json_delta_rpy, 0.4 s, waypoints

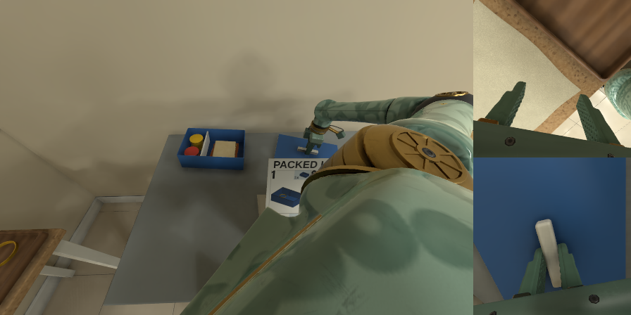R 212 -664 28, 1 0 -100, -41 91 0, 18. L 445 619 113, 1 0 -100, -35 -94 0, 70. Base. Head -49 49. Camera 122 -59 560, 44 -50 -75, -75 -66 0

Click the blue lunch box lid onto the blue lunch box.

{"right": {"position": {"x": 13.4, "y": 12.0, "z": 65.9}, "rotation": {"roll": -0.1, "pitch": -0.1, "yaw": 0.8}, "grip": 0.00}, "left": {"position": {"x": 0.1, "y": 0.3, "z": -0.3}}, "base": {"forward": -0.1, "left": 0.0, "turn_left": 0.0}, "head": {"pan": 0.1, "tilt": 0.0}}
